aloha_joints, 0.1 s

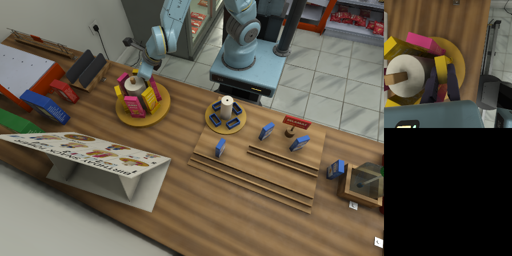R joints 39 16 13 125 115 -37 118, 431 -294 974, 18 -60 -78, -96 -29 1, 16. Torso joints 458. Base. Camera 888 171 1604, -42 -25 -87, -40 91 -7
[0.680, 0.276, 0.226, 2.184, 2.015, -0.642, 2.062, 0.23, 0.458, 0.000, 0.000, 0.000]

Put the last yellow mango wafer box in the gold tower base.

[0.679, 0.278, 0.225, 2.186, 2.010, -0.640, 2.068, 0.37, 0.458, 0.000, 0.000, 0.000]
